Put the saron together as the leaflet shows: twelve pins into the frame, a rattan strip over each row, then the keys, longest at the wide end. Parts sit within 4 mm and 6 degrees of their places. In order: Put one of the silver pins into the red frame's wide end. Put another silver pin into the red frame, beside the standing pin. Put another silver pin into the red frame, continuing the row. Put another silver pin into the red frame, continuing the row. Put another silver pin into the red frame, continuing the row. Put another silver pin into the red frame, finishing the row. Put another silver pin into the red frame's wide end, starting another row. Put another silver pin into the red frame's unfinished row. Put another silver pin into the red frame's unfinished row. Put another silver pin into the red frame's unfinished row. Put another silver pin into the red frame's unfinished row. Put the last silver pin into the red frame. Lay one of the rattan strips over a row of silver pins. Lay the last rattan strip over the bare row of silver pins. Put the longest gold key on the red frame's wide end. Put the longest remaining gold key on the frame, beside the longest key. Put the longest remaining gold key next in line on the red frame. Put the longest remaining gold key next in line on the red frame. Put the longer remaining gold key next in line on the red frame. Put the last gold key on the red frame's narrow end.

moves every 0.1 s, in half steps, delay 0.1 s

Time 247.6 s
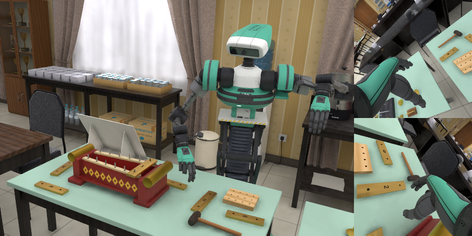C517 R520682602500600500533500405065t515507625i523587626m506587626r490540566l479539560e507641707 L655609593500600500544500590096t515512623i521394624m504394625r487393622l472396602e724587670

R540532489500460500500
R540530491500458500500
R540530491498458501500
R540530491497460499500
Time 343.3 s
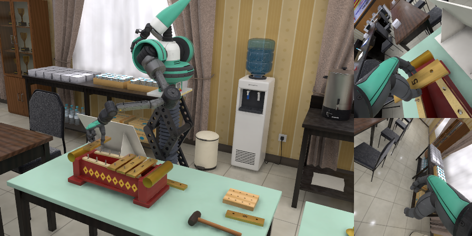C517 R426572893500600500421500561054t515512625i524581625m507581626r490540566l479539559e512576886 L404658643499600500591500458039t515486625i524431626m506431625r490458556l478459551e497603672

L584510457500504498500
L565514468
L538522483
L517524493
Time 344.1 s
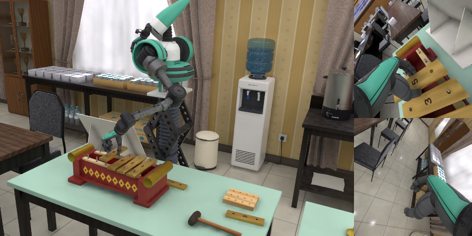C517 R426572893500600500421500561054t515512625i524581625m507581626r490540566l479539559e512576886 L425666633500600500590500455039t515486625i524431626m506431625r490458556l478459551e502601676

hold
hold
hold
hold
hold
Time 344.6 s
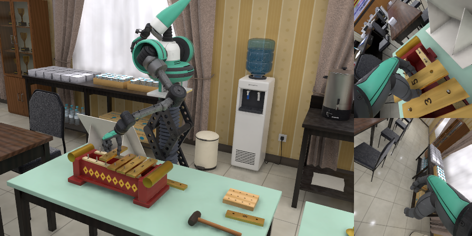C517 R426572893500600500421500561054t515512625i524581625m507581626r490540566l479539559e512576886 L425666633500600500590500455039t514486625i524431626m506431625r490457556l478458551e502601676

L498494504
L495496508498500500500
L493498507
L493500507498500500500
L495500506498500500500
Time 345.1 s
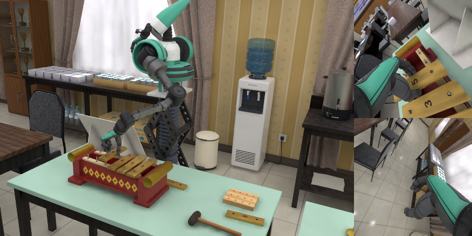C517 R426572893500600500421500561054t515512625i524581625m507581626r490540566l479539559e512576886 L423666634500600499590499455039t514486625i524431626m506431625r490457556l478458551e502601676

L498500504498500500500
L500498502
L500498502
L500498502
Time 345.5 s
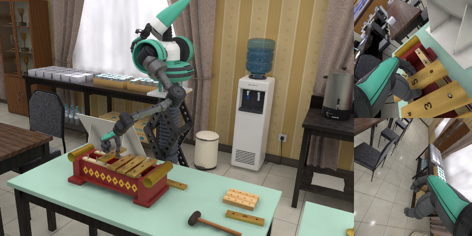C517 R426572893500600500421500561054t515512625i524581625m507581626r490540566l479539559e512576886 L423668634500600498589499455039t514486625i524431626m506431625r490457556l478458551e502602677

L500498502
L500498500
L502498500
L502500502
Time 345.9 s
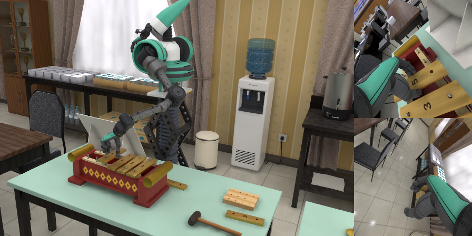C517 R426572893500600500421500561054t515512625i524581625m507581626r490540566l479539559e512576886 L423669634500600498590499455039t514486625i524431626m506431625r490457556l478458551e502603677

L500502502
L500502502498500498500
L498502502497500494500
L498504502497500494500
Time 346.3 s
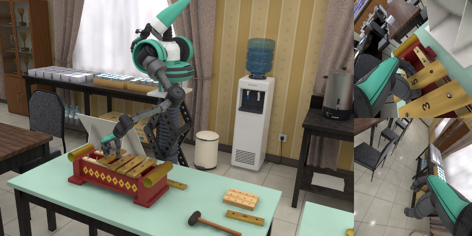C517 R426572893500600500421500561054t515512625i524581625m507581626r490540566l479539559e512576886 L423671634501600498589498455039t514486625i524431626m506431625r490457556l478458551e501603677

L498504502497500494500
L500504502497500494500
L500502502497500494500
L502500502496500496500
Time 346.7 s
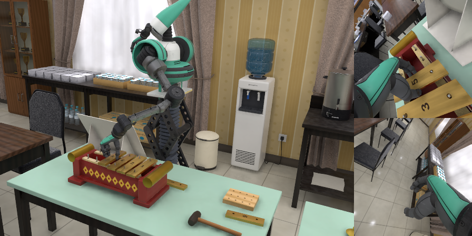C517 R426572893500600500421500561054t515512625i524581625m507581626r490540566l479539559e512576886 L422673634506600495589493455039t514486625i524431626m506431625r490457556l478458551e500603676

L500498502
hold
hold
hold
L502498500t502479496i499511497m500510496
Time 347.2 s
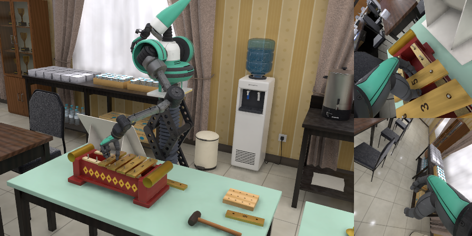C517 R426572893500600500421500561054t515512625i524581625m507581626r490540566l479539559e512576886 L423674634507600494589491456039t514486625i524431626m506431625r490457556l478458551e500603676

Lt499500500i500501500m500501500
Lt500501500i500499500m500499500
L502496500t500501500i500498500m500498500
L502484500t500501500i500498500m500498500
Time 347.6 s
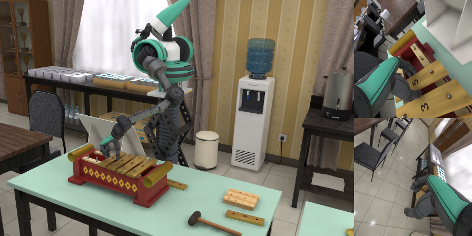C517 R426572893500600500421500561054t515512625i524581625m507581626r490540566l479539559e512576886 L423674634507600494589491456043t514488625i524430626m506430626r490457556l478458551e500603676

L500468500t500502500i500497500m500498500
L500450500t500504500i500491500m500492500r500502503l501502502
L500440502t501501500m500491500r500503504l500501502
L500446500t501498500r500502506l500501504
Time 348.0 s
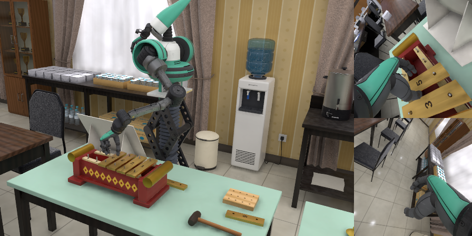C517 R426572893500600500421500561054t515512625i524581625m507581626r490540566l479539559e512576886 L423666634507600494589491456052t514491625i524423626m506424626r490458558l478459552e502601675

L502462500t501496500l500501503
L500480500l501502504
Lr500500502l501502503
Lr500500502l501501504
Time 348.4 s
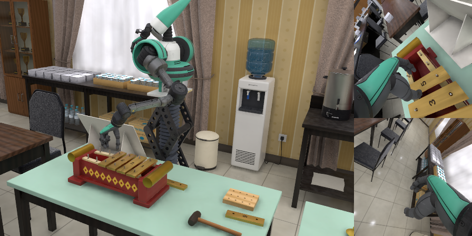C517 R426572893500600500421500561054t515512625i524581625m507581626r490540566l479539559e512576886 L423659635507600494589491456053t515488625i524420626m506419626r490460563l478461556e504598674

Lr500500502l501500502
Lr500500502
Ll500500501
Lr500500501
L500500498
hold
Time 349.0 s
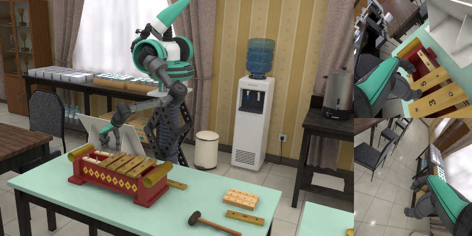C517 R426572893500600500421500561054t515512625i524581625m507581626r490540566l479539559e512576886 L423659635507600494589491456052t515487625i524420626m506419626r490460566l479461559e504598674

L500500500
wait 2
L500500500 B497499502
B488496506
B475492512
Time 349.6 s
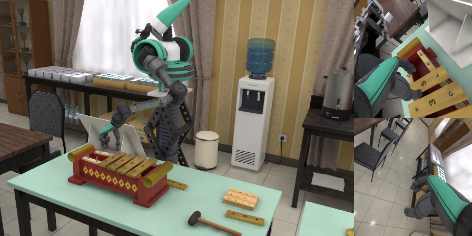C517 R426572893500600500421500561054t515512625i524581625m507581626r490540566l479539559e513576886 L423659634508600494589491456052t515487625i524420626m506419626r490460566l479461560e504598674

B463488518
B454486523
B450484525
B449483525
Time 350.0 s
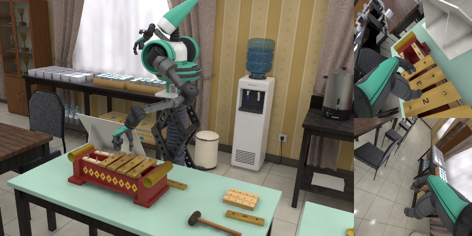C517 R434572888500600500418500557054t515512625i524581625m507581626r490540566l479539559e521576885 L444659629508600494591490460052t515487625i524420626m506419626r490460566l479461560e524598673

B453484524
B460487520
B471491515
B483495508
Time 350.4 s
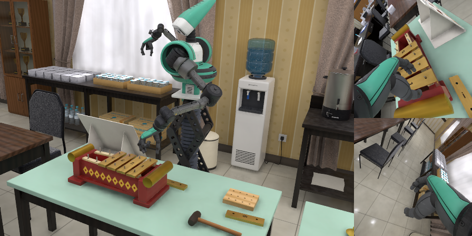C517 R449572881500600500414500551054t515512625i524581625m507581626r490540566l479539559e534576884 L476659624508600495594491467052t515487625i524420626m506419626r490460566l479461560e551598673

B490499505
B484503508
B471506515
B457508522
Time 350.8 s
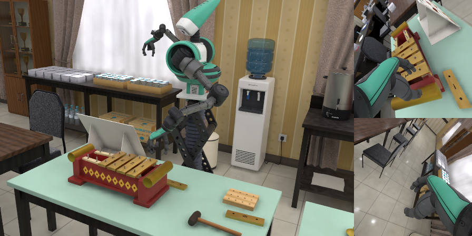C517 R450573878500600500413501549054t515512625i524581625m507581626r490540566l479539559e538576883 L484659621509600495595490469052t515487625i524420626m506419626r490460566l479461560e560598672

B448509526
B445510528
B449509526
B458507522
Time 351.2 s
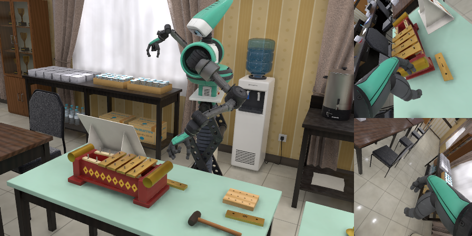C517 R463572861500600500410500543054t515512625i524581625m507581626r490540566l479539559e547576873 L515659608508600496597491476052t515487625i524420626m506419626r490460566l479461560e584598664

B471505516
B486503508
hold
hold
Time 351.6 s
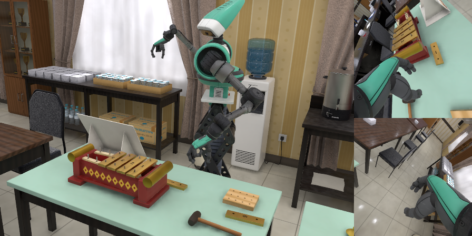C517 R469572852500600500408500538054t515512625i524581625m507581626r490540566l479539559e553576868 L534659601508600496598491481052t515487625i524420626m506419626r490460566l479461560e601598661

hold
hold
hold
L509502493500494500500t500504500i500496500m500496500
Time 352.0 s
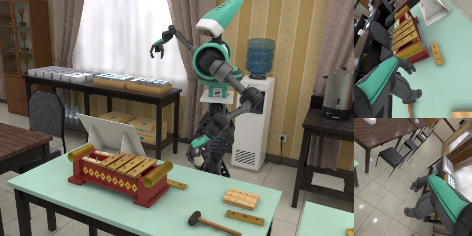C517 R468572852500600500408500538054t515512625i524581625m507581626r490540566l479539559e553576868 L532659601509600496598491481052t515487625i524420626m506419626r490460566l479461560e601598661

L516504487500486500500
L525506479499478502500
L534506472499470502500
L540508466501466503500
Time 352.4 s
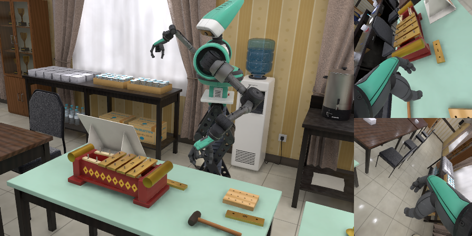C517 R468572852500600500408500538054t515512625i524581625m507581626r490540566l479539559e553576868 L536660599508600497599491490059t515491625i524416626m506416626r490460566l479461560e601598663

L545510463501464503500
L546512462499464502500
L544512463499464502500
L541510464499464502500
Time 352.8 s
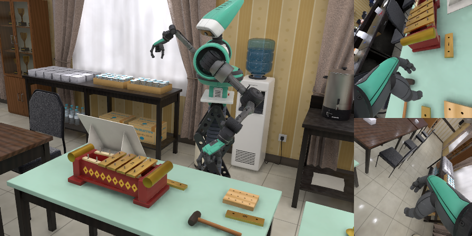C517 R469572852500600500408500538054t515512625i524581625m507581626r490540566l479539559e553576868 L545662591507600500599493516060t515491625i524416626m506415626r490460566l479461560e602599666

L543510465499464502500
L544510463497464501500
L545510463497464501500
L545510465499464502500
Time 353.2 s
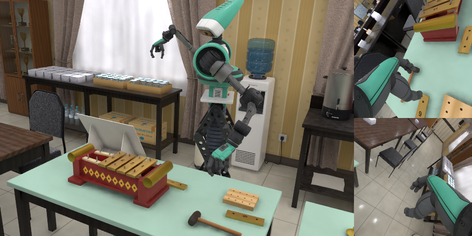C517 R468572852500600500408500538054t515512625i524581625m507581626r490540566l479539559e553576868 L554665583505600501591495541060t515491625i524416626m506415626r490460566l479461560e602601667

L543510465499464502500
L541510464497464503500
L544510463497464501500
L545510465497464501500
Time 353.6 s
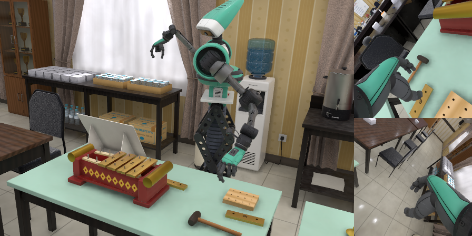C517 R468572852500600500408500538054t515512625i524581625m507581626r490540566l479539559e553576868 L563667576503600502577497564060t515491625i524416626m506415626r490460566l479461560e601602668

L543508465497464501500
L543510465497464501500
L543510465497464501500
L540512466497466501500
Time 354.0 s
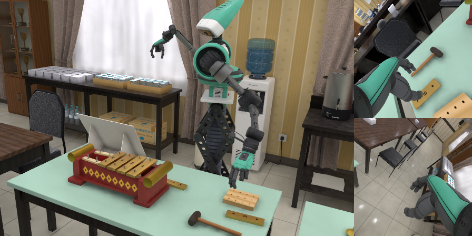C517 R468572852500600500408500538054t515512625i524581625m507581626r490540566l479539559e553576868 L573669568501600501557498582060t515491625i524416626m506415626r490460566l479461560e600603667

L537514469498468499500
L525520477498478499500
L513524488498488499500
L506518496
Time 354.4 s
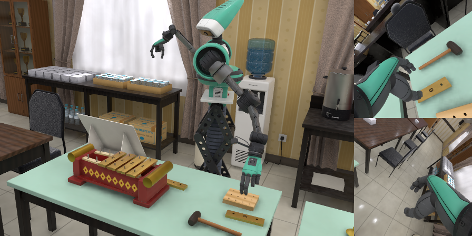C517 R468572852500600500408500538054t515512625i524581625m507581626r490540566l479539559e553576868 L580673562500600500537500593060t515491625i524416626m506415626r490460566l479461560e597604664

hold
hold
L499500502
hold
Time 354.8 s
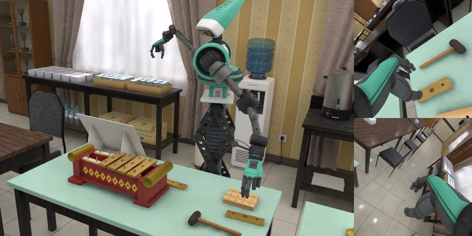C517 R468572852500600500408500538054t515512625i524581625m507581626r490540566l479539559e553576868 L581675561500600500536500593060t515491625i524416626m506415626r490460566l479461560e596604663

hold
R500504500 L500504500
R500516500e498518499 L500514500e503512499
R500532500e494538498 L500528500e503526497
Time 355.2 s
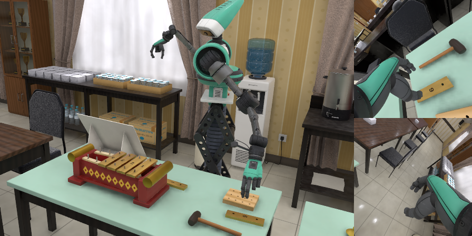C517 R468573852500600500408500538054t515512625i524581625m507581626r490540566l479539559e554576868 L581676561500600500536500593060t515491625i524416626m506415626r490460566l479461560e596604663

R498548499e494552498 L500544500e503538497
R497554501e500552500 L501552498e500540496
R499552502e500550500 L501550498e497540497
R500542500e496546500 L500540500e498538499
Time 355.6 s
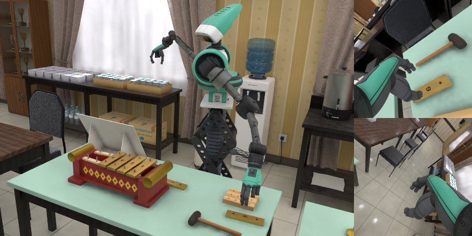C517 R468584852500600500408500538054t515512625i524581625m507581626r490540566l479539559e553585868 L581686561500600500536500593060t515491625i524416626m506415626r490460566l479461560e596611663

R500536500e493542502 L500536500e500536500
R500538500e495544502 L500540500e498538499
R500540500e495544502 L500540500e496540499
R500538500e495544502 L500540500e498538499
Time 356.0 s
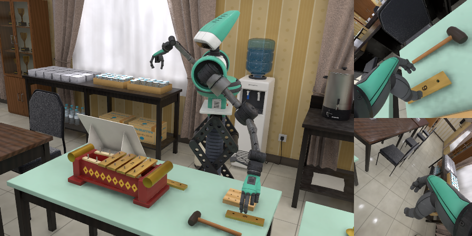C517 R468593852500600500408500538054t515512625i524581625m507581626r490540566l479539559e553595868 L581695561500600500536500593060t515491625i524416626m506415626r490460566l479461560e596619662

R502530501e489542502 L498532499e500536500
Re489528500 L497518501e502524501
hold
hold
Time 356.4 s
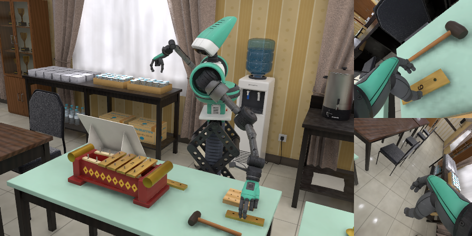C517 R468597852500600500408500538054t515512625i524581625m507581626r490540566l479539559e551604868 L581700561500600500536500593060t515491625i524416626m506415626r490460566l479461560e596627663

hold
hold
L500502500
L502504501
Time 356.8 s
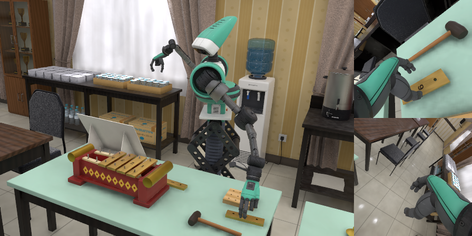C517 R468597852500600500408500538054t515512625i524581625m507581626r490540566l479539559e551603868 L581700561500600500536500593060t515491625i524416626m506415626r490460566l479461560e596626663

R500502500 L503506503
L504508506
L504508508500502500500
L504508506
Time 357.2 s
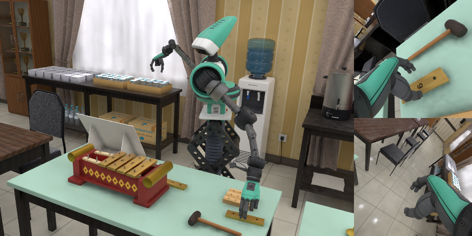C517 R468597852500600500408500538054t515512625i524581625m507581626r490540566l479539559e551603868 L582701562500600500536500593060t515491625i524416626m506415626r490460566l479461560e596627663

L504510506
L504510506
L504508506500502500500
L504508506
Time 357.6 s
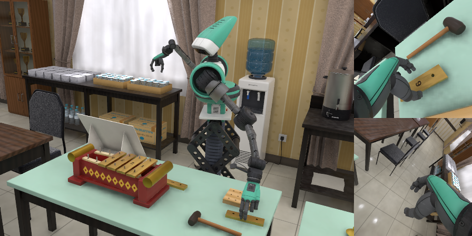C517 R468598852500600500408500538054t515512625i524581625m507581626r490540566l479539559e551603868 L583703563500600500537500593060t515491625i524416626m506415626r490460566l479461560e595628664

L502508505
L501510503
L501510503
L502508501
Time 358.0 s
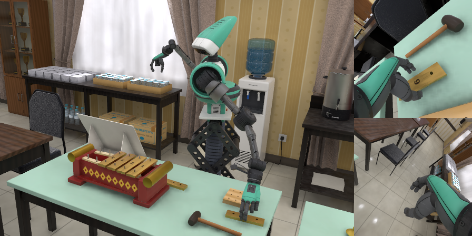C517 R468598852500600500408500538054t515512625i524581625m507581626r490540566l479539559e551603868 L583705564500600500537500593060t515491625i524416626m506415626r490460566l479461560e595628664

L502510501
L500510500
L500510500
L500510500
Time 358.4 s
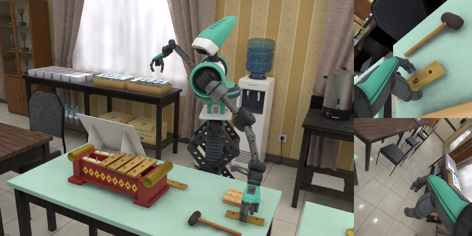C517 R468598852500600500408500538054t515512625i524581625m507581626r490540566l479539559e551603868 L583707564500600500537500593060t515491625i524416626m506415626r490460566l479461560e594629664

L500508500
L498506499
L500506500
L500506500
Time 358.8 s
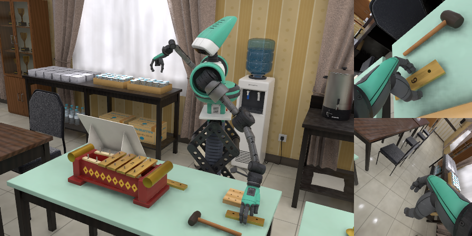C517 R468598852500600500408500538054t515512625i524581625m507581626r490540566l479539559e551603868 L583709564500600500537500593060t515491625i524416626m506415626r490460566l479461560e593630663

L500506500
L500506500
L500500500
Lm500499500
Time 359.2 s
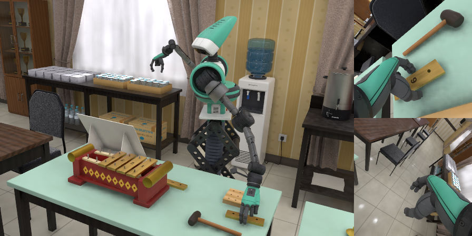C517 R468598852500600500408500538054t515512625i524581625m507581626r490540566l479539559e551603868 L583710564500600499537501593060t515491625i524416626m506416625r490460566l479461560e593630663

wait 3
Li500499499
Lt500496500i500503500m500504500
L502500501i500504500m500505500
Lt500496500i500505500
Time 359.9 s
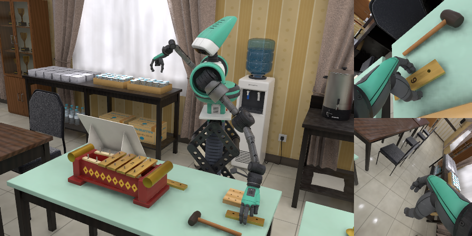C517 R468598852500600500408500538054t515512625i524581625m507581626r490540566l479539559e551603868 L583710564500600500537500593060t515491625i524416625m506416625r490460566l479461560e593630663

Lt500496500i500505500m500505500
Li500505500m500505500
Lt500496500i500505500m500505500
Lt500496500i500505500m500505500
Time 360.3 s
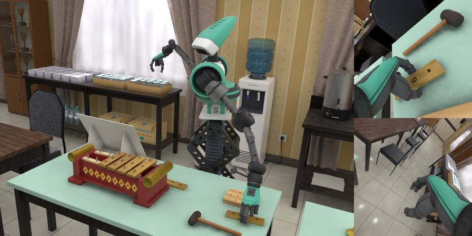C517 R468598852500600500408500538054t515512625i524581625m507581626r490540566l479539559e551603868 L583710564500600500537500593048t515486625i524423626m506422625r490460566l479461560e593630663

Lt500496500i500506500m500505500
Lt500495500i500501500m501500500
Lt500497499i499503499m500502499
Lt501482496i499509498m500508497r500500498l500499498
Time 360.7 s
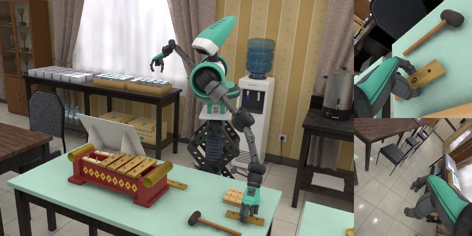C517 R468598852500600500408500538054t515512625i524581625m507581626r490540566l479539559e551603868 L583710564500600500537500593042t515483625i524426626m507425626r490460566l479461560e593630663

Lt502469491i498517496m499516495r500500497l501500497
Lt503463488i498521495m499519494l501499497
Lr500500497l501499497
Lt504463487i498521494m499519493r500500497
Ll500500498
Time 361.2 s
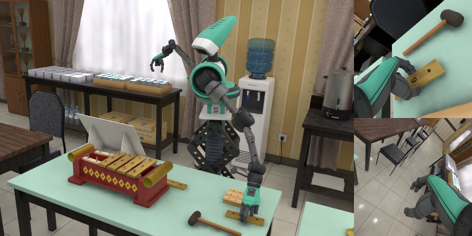C517 R468598852500600500408500538054t515512625i524581625m507581626r490540566l479539559e551603868 L583710564500600500537500593038t515480624i524427625m506427625r490460563l479460556e593630663

Lr500500497l500500498
L500492500
L498476499r500499497l500499498
L490458503500502500500
